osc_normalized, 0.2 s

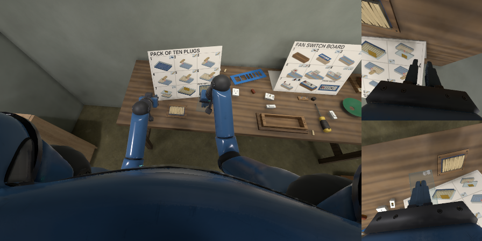R 524 -78 128, 17 16 -97, -4 99 16, 2. L 564 221 99, 76 1 -65, -2 100 0, 22. Base. Camera 92 7 789, 44 5 -90, 11 -99 0

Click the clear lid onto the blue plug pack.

[0.017, 0.129, -0.030, 0.162, 0.115, -0.357, 1.00, 0.000, 0.000, 0.000, 0.000, 0.000, 0.000, 0.53, 0.000, 0.000, 0.000]
